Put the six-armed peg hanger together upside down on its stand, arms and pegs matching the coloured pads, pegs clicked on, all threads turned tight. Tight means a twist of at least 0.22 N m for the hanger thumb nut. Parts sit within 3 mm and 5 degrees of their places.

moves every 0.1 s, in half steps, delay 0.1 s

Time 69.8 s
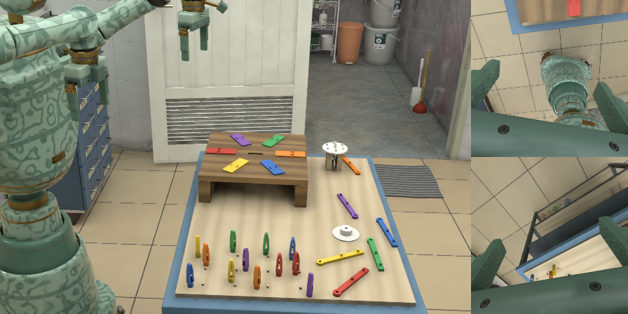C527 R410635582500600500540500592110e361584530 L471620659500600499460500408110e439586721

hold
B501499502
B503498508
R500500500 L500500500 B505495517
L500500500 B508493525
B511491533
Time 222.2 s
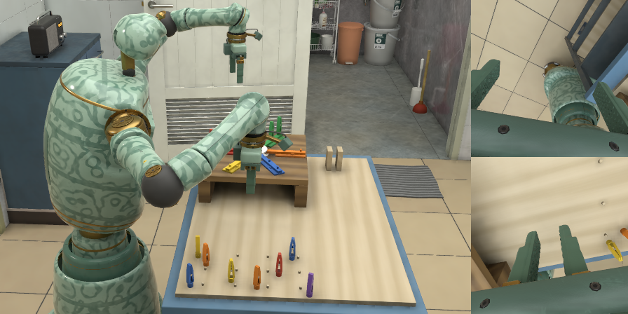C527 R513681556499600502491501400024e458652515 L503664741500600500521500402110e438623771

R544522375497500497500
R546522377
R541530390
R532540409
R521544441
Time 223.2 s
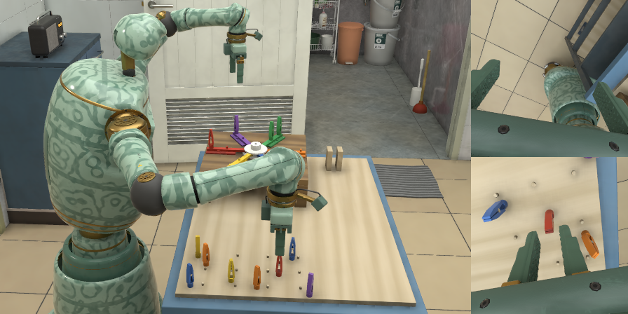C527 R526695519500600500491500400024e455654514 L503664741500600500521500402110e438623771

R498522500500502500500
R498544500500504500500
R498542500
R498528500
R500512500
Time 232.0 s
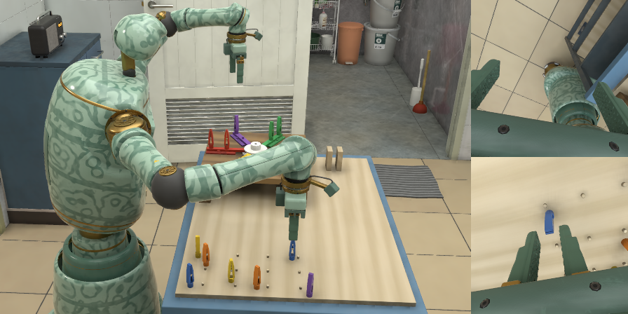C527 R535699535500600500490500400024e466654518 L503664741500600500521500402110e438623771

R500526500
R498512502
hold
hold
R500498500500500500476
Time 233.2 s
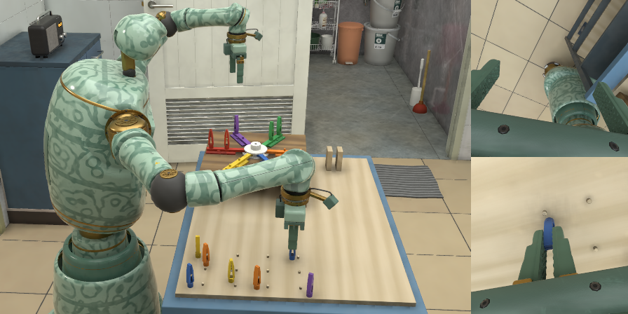C527 R535702535500600500489500401009e466654518 L503664741500600500521500402110e438623771

R494438536500512500500
R492436566500524500500
R490444594500534500500
R486454612500540502500
R484462617500542502500e543480528
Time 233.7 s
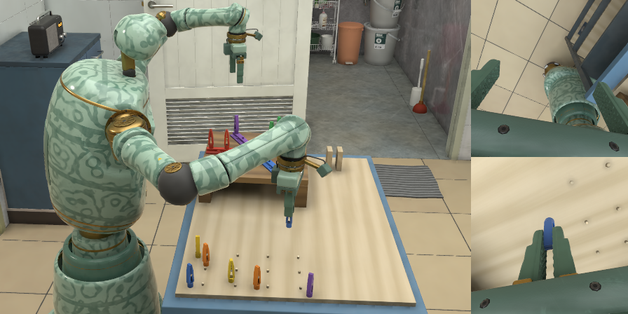C527 R533687555500600499465500406009e472651522 L503664741500600500521500402110e438623771

R486462620502542500500
R486462620502542500500
R484464619502544500500
R486464620502544500500
R486462620502542500500
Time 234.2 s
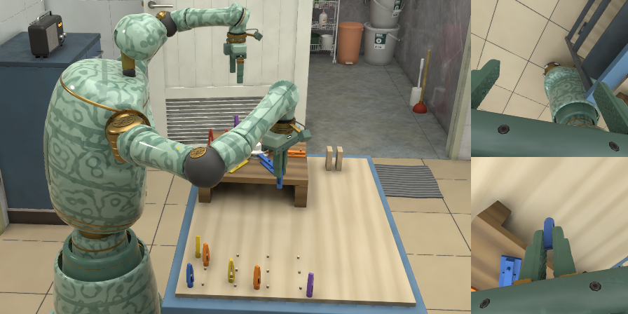C527 R530677587501600500431500428009e487646534 L503664741500600500521500402110e438623771

R484462617500542502500
R485466613500542502500e552472579
R489478598502536500500e539480566
R490494576502528498500e528490551
R494514544502516498500e516506528
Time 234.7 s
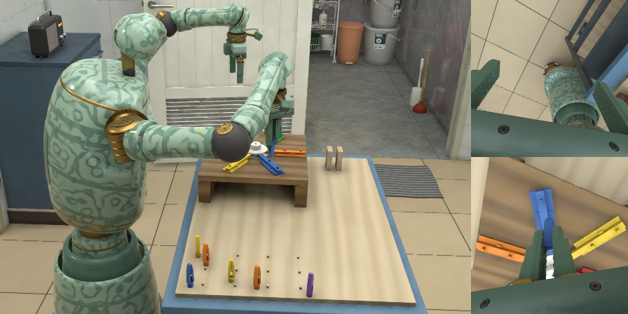C527 R526670615500600500411500455009e499640553 L503664741500600500521500402110e438623771

R498526520500508500500
R498520508
hold
hold
hold
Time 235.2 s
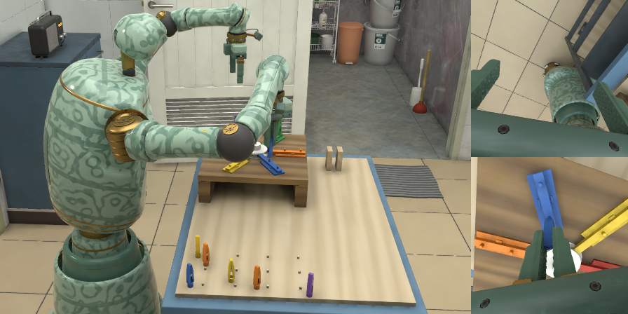C527 R526674618500600500409500458009e501643555 L503664741500600500521500402110e438623771

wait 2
R498504498502500500500
R498508498502498500500
R498512498
R498516500
R498522500
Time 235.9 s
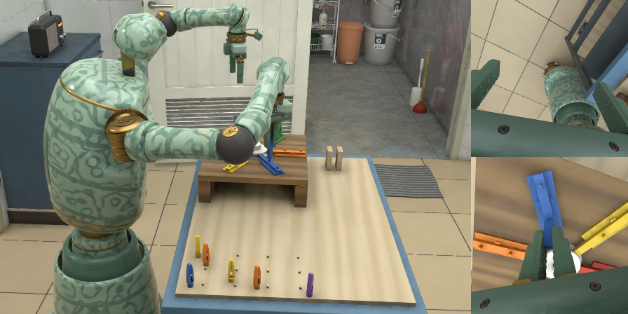C527 R526676617500600500409500458009e501645554 L503664741500600500521500402110e438623771

R500528500
R500530500
R500522498500500502500
hold
hold
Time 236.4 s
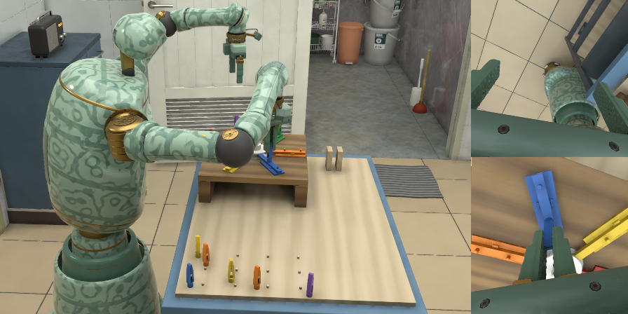C527 R526678617501600501410501457009e501646554 L503664741500600500521500402110e438623771

R500510498
R500502498
hold
R498500500500500500521
hold
hold
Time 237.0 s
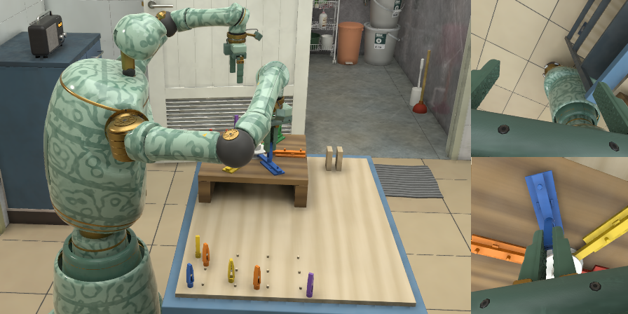C527 R526678617500600501410500457028e501646554 L503664741500600500521500402110e438623771

hold
R500494500
R500474498
R499454496500498500500
R494450480500490500500
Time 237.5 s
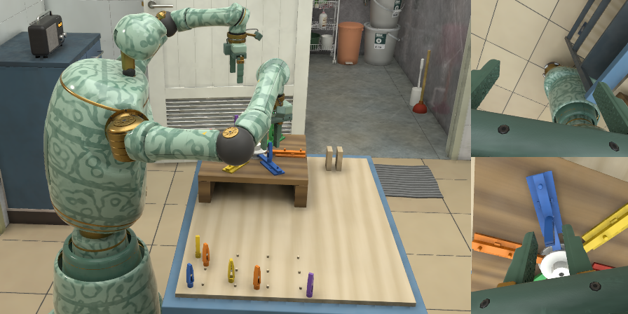C527 R526673617500600501410500457030e500642554 L503664741500600500521500402110e438623771

R493460457500480500500
R491484422500464498500
R487506393500448498500
R482516377500440500500
R483518373500438500500
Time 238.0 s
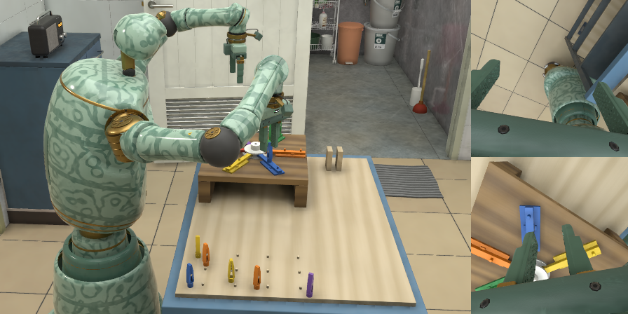C527 R523670595500600501432501427030e488640537 L503664741500600500521500402110e438623771

R483520373498438500500
R483520373498438500494
R483520373498438500500
R483520371498438500500
R485520372498438500500
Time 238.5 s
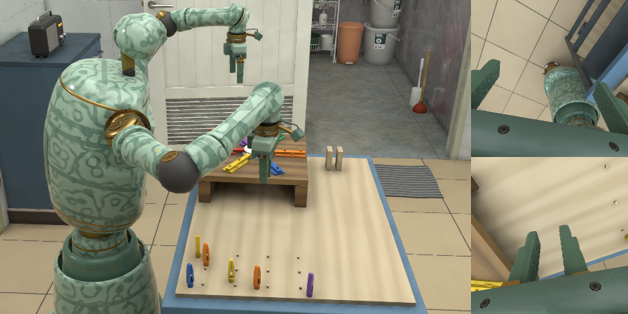C527 R519676561500600501483501401024e465646519 L503664741500600500521500402110e438623771

R485520372498438500500
R483520371498438500500
R483522371498438500500
R485522372498438500500
R486526376498438500500
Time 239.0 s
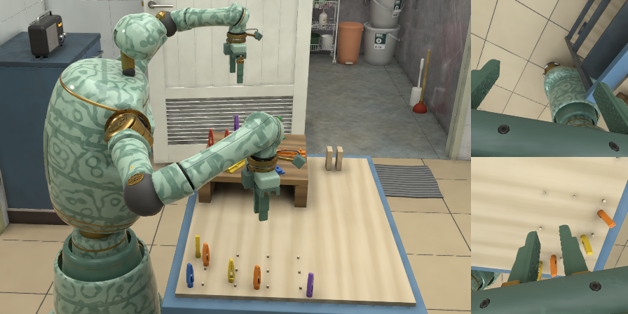C527 R515682527500600502540501408024e450655513 L503664741500600500521500402110e438623771

R487540393496446499500
R488552413496458499500e468504495 Le500502500
R493552447498476500500
R499544477498490500500
R502524492
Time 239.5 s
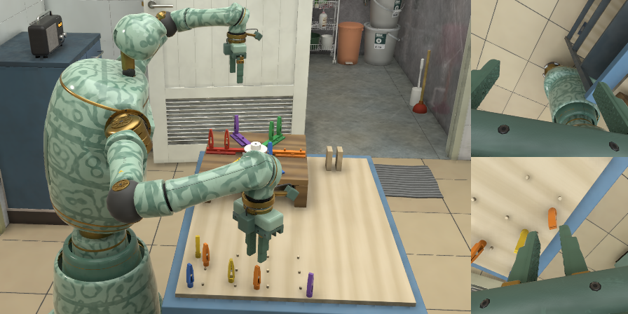C527 R512694508500600501567501426024e443657511 L503664741500600500521500402110e438623771

hold
hold
hold
R500522500
R500544500
R498542500
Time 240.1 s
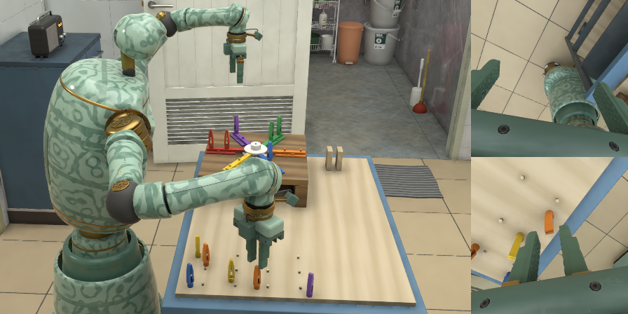C527 R512699507500600500567500426024e442658511 L503664741500600500521500402110e438623771

R498526500
R498512500
hold
hold
R500498500500500498476
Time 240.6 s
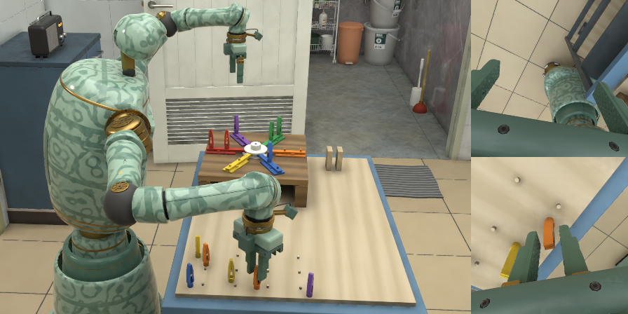C527 R512704507500600500567500426024e441658511 L503664741500600500521500402110e438623771

hold
hold
hold
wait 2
R501476504
R503454515500502500500
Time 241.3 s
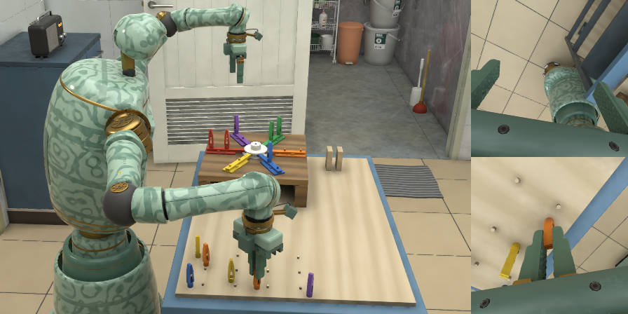C527 R512703507500600500567500426009e441658511 L503664741500600500521500402110e438623771

R510448545500508502500
R522454577500514502500
R531462601500518500500
R534470616500522500500
R535472622502524500500
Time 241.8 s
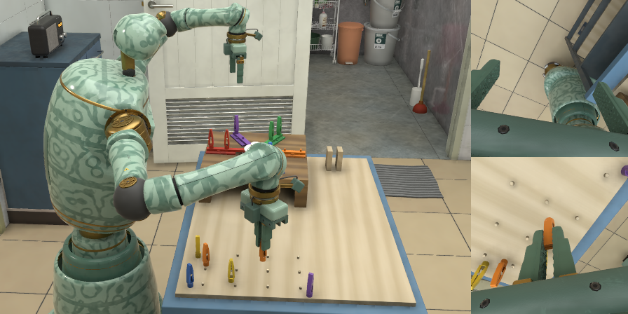C527 R518691526500600499559499419009e451654513 L503664741500600500521500402110e438623771

R534472624502524500500
R535472622502522500500e576472529
R536472623502522500500e578464536
R536472623500524500500e581468549
R536472623500524500500
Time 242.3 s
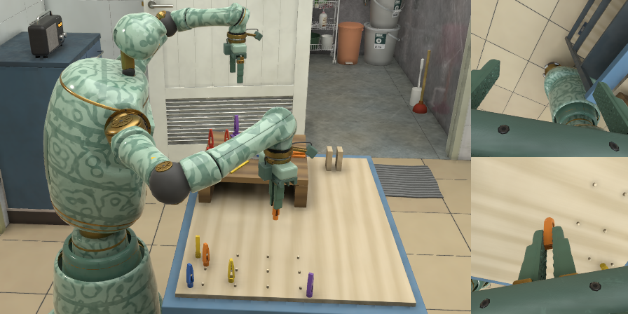C527 R528684559500600500539500408009e472647522 L503664741500600500521500402110e438623771

R536472623502522498500
R536472623502524498500
R536472623500524498500
R536472625500524500500
R536472623500522500500
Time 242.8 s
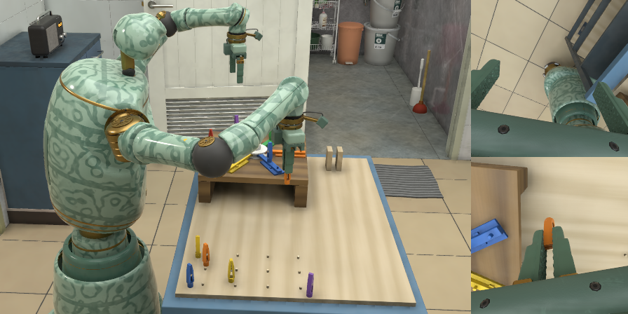C527 R538677592500600499518499402009e494641544 L503664741500600500521500402110e438623771

R536472623500522498500
R536470623500524498500
R535472618502524498500
R531484603503520497500
R525498581501514496500
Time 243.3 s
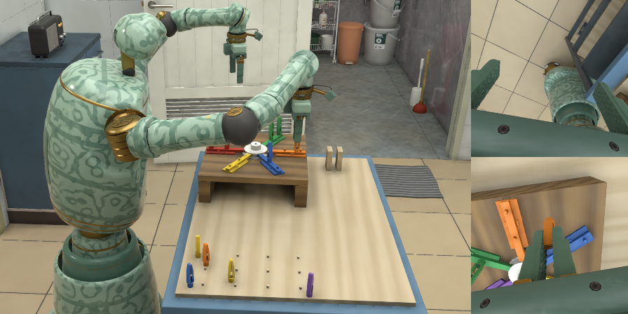C527 R547670625499600500497500400009e505635573 L503664741500600500521500402110e438623771

R518514549500510498500
R509526523
R505520505
hold
hold
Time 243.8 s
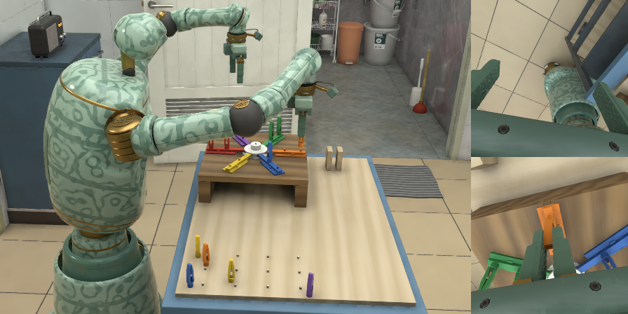C527 R551674634500600500491500400009e507638580 L503664741500600500521500402110e438623771

R498500500
hold
R500504498
R500508498
R500512500
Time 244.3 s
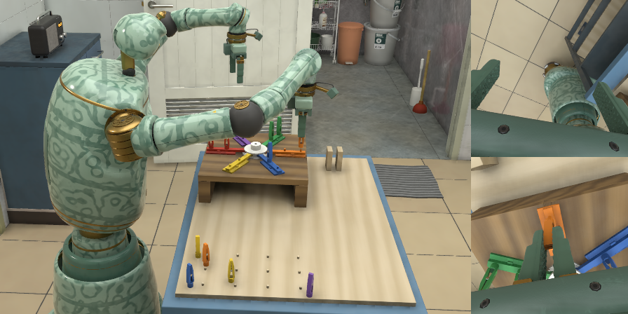C527 R551675634500600500491500400009e507639580 L503664741500600500521500402110e438623771

R498516500
R498522500
R498528500
R500528500
hold
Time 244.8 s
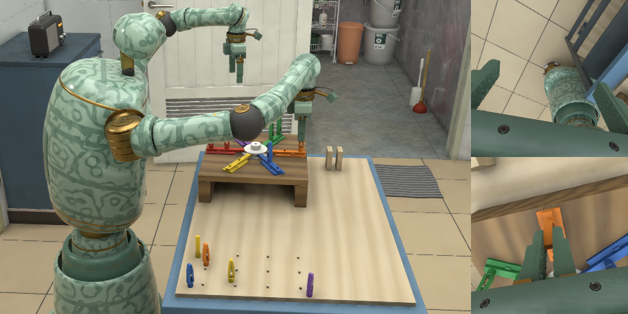C527 R551678634501600500491500400009e507641579 L503664741500600500521500402110e438623771

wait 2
R500510498
R500502498
R500500500
R500500500500500500521
hold
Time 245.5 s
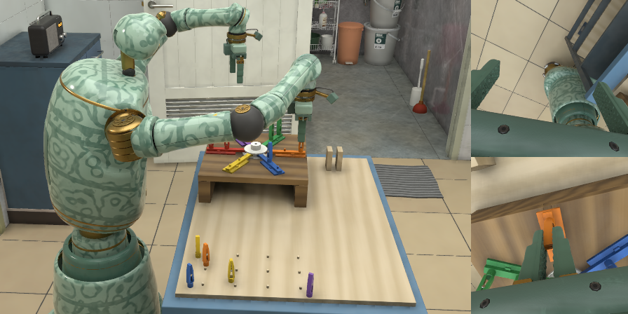C527 R551678634500600500491500400010e507640579 L503664741500600500521500402110e438623771

hold
hold
R498494500
R498472498
R497452495
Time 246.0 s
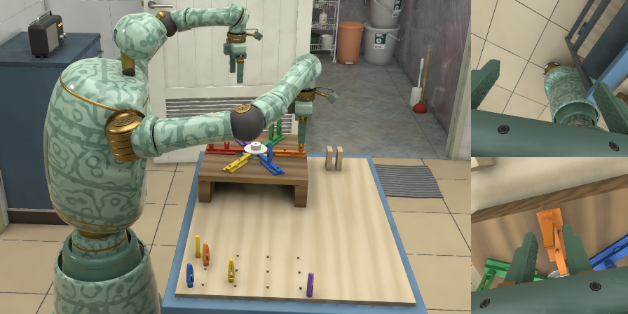C527 R551676634500600500491500400030e507639580 L503664741500600500521500402110e438623771

R488450479500498500500
R477462454
R466486421500496500500
R455506396500494500500
R446518382500494502500
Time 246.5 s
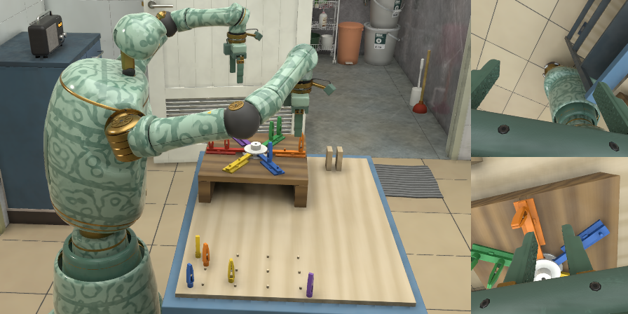C527 R544669619501600500494500400030e503636563 L503664741500600500521500402110e438623771

R445520377500496502500e452530383
R445520377500496502500
R445522377500494502494
R443520377500494502500
R443520377500494502500
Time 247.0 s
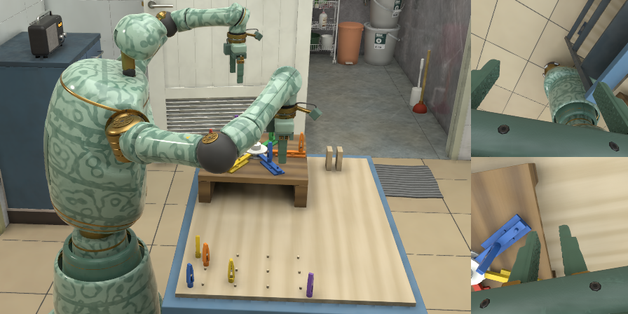C527 R530675586501600501499501400024e485643534 L503664741500600500521500402110e438623771

R445520377498494502500
R445522377498494502500
R445522377500494500500
R446522375500494500500
R445520377
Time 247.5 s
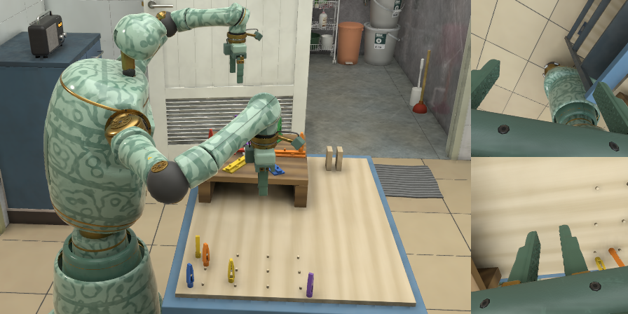C527 R515681553501600501504501400024e459651515 L503664741500600500521500402110e438623771

R445522377498496502500
R447522378500494502500
R447524380500494502500e409508486 Le500500500
R451530389498494500500e413492493
R459538407e427488498
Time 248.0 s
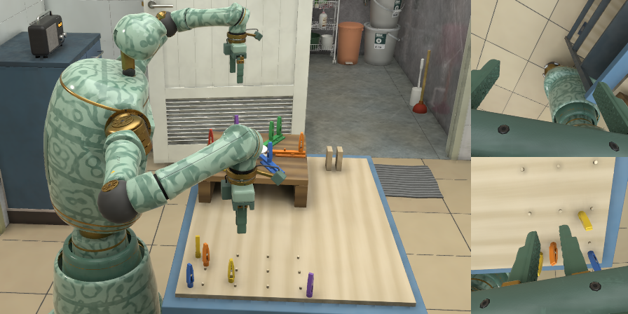C527 R501687522500600501509501400024e434656510 L503664741500600500521500402110e438624771

R474542441498498500500e455500500
R488540471
R496526491
hold
R500500500
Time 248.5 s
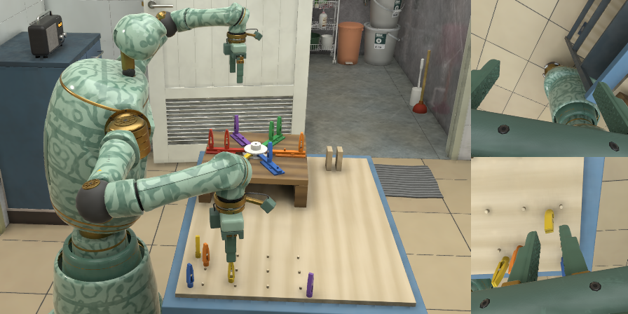C527 R497695514500600500510500401024e427657510 L503664741500600500521500402110e438624771

hold
R498502500
R500520500
R502540500500502500500
R500540500
R500526500
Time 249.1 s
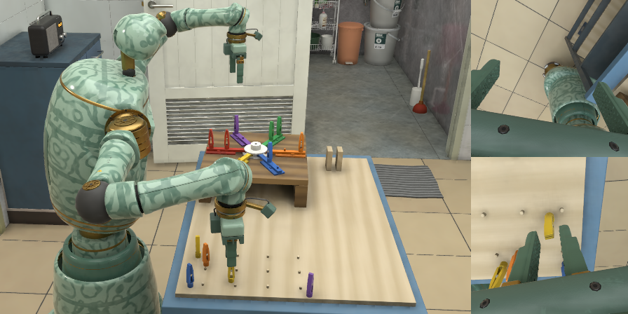C527 R498701514500600500510500400024e427658510 L503664741500600500521500402110e438624771

R500512500
hold
R498498500
R498498500500500500476
hold
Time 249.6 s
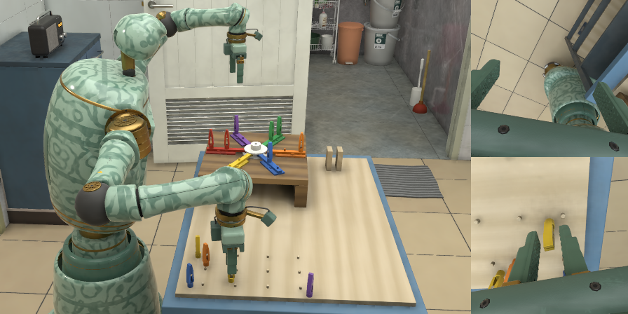C527 R498703514500600500510500400023e426658510 L503664741500600500521500402110e438624771

hold
hold
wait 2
R499476506
R500452518500496500500e506496499
R501446549500488500500e516492500
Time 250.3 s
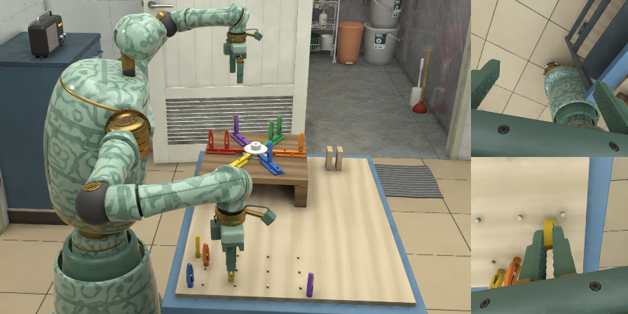C527 R498700514500600500510500400009e427657510 L503664741500600500521500402110e438624771

R505450581500480500500e531494499
R507456608500474502500
R506462622500472500500
R506468630502470500500
R508466631502470500500
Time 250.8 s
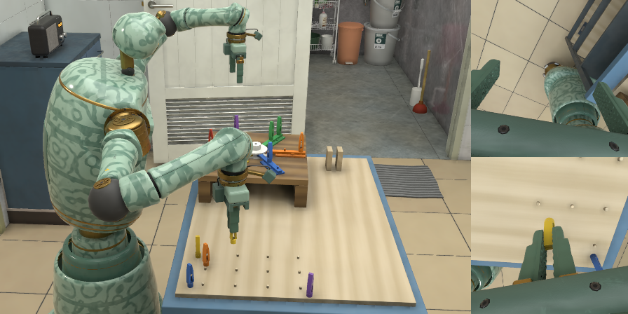C527 R499688540501600499530499405009e439655511 L503664741500600500521500402110e438623771

R506466630502470500500
R506466630502468500500
R506466630502470502500
R508464631502470500500
R508464631502470500500
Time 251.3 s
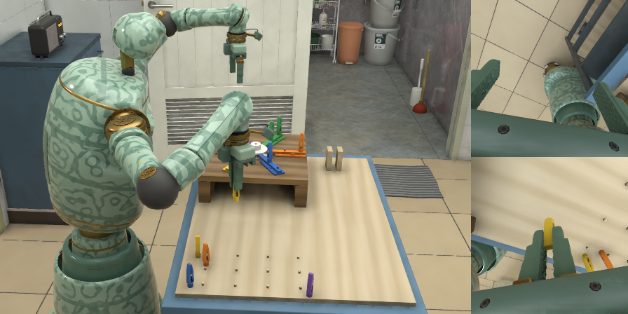C527 R502679575500600499556499417009e469649520 L503664741500600500521500402110e438623771

R506466630502470500500
R506466630500470500500
R507468628500470500500
R506478612502474500500
R503494589502480500500
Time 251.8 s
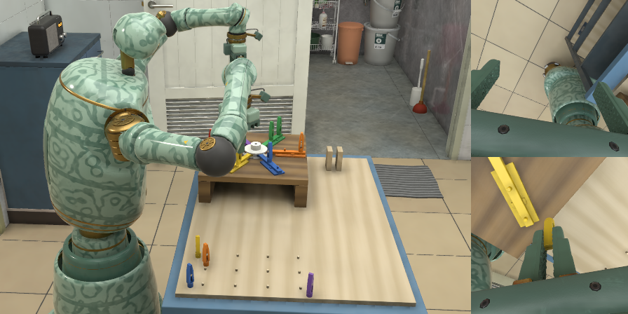C527 R504671609500600499576499435009e495641546 L503664741500600500521500402110e438623771

R502514556502486498500
R502528527
R502520511502498500500
R500506502
hold
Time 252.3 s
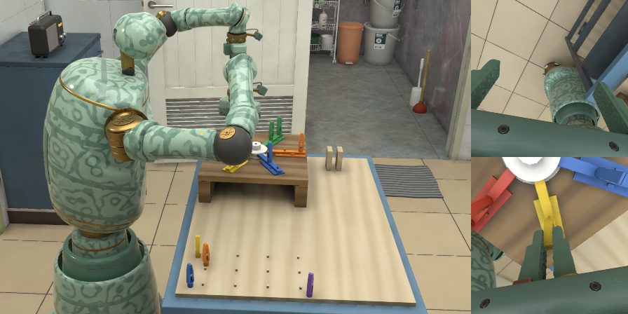C527 R504674619500600500582500442009e499643552 L503664741500600500521500402110e438623771

hold
R498504500
R498508500500498500500
R498512500
R498516500
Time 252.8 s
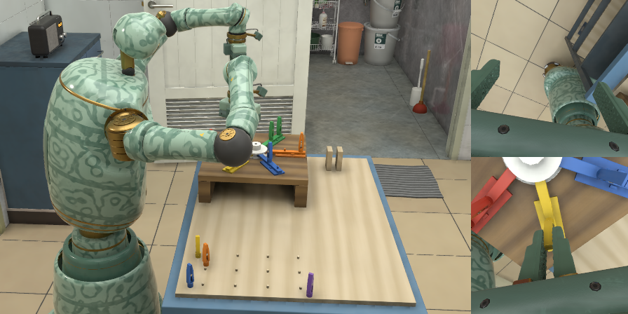C527 R504676619500600500582500443009e499645552 L503664741500600500521500402110e438623771

R500522500
R500530500
R500532500
R500528498502500502500
hold
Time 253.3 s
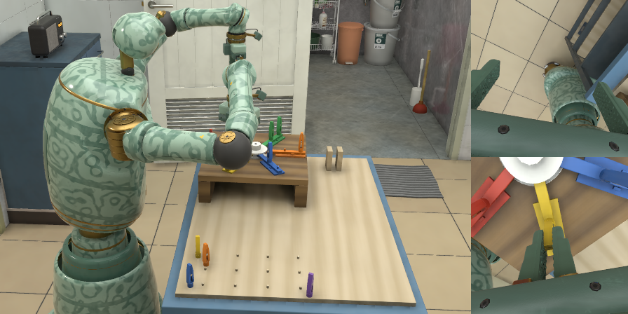C527 R504678619501600501582500443009e499646551 L503664741500600500521500402110e438623771

hold
R500510500
R500502500
hold
R498502500500500500521
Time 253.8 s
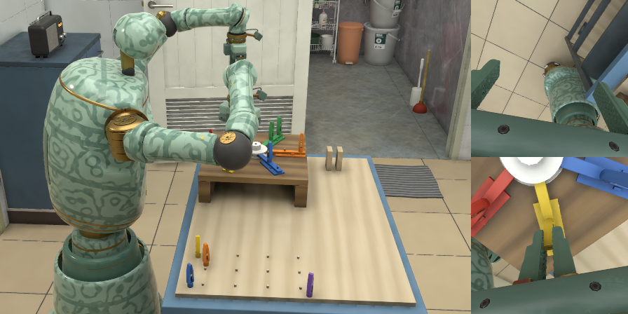C527 R504678619500600501582500443009e499646551 L503664741500600500521500402110e438623771

hold
hold
hold
R500494500
R500472500
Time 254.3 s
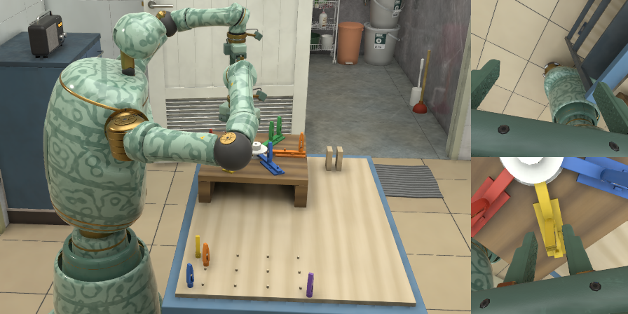C527 R504678619500600501582500443030e499646551 L503664741500600500521500402110e438623771

R497452495
R491452477500494500500
R485466456500488500500
R476490425500482500500
R465514398500476500500
